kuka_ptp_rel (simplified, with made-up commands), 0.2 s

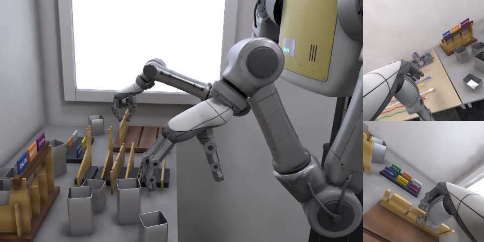R joints -2 27 29 98 32 -68 -8, 476 -645 100, 6 -2 -100, 96 -26 7, 13, tips 16 35 134, 25 64 135, 7 64 135, -12 45 62. L joints 7 -2 -17 144 -12 -115 11, 444 199 261, 0 0 -100, -100 0 0, 104, tips 9 10 133, 25 -112 135, 6 -113 135, -11 -113 131. Torso joints 812. Base. Camera 599 777 560, -23 -92 -31, -97 23 4

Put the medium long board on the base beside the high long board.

R: PTP_REL {A1 0.00, A2 0.02, A3 0.00, A4 0.11, A5 -0.01, A6 -0.10, A7 0.07}
R: GRIP(15.4)
R: SET_thumb({thumb_x 0.3, thumb_y 1.2, thumb_z 0.4})
R: SET_index({index_x 0.1, index_y -1.2, index_z 0.6})
R: SET_ring({ring_x 0.2, ring_y -1.0, ring_z 3.4})
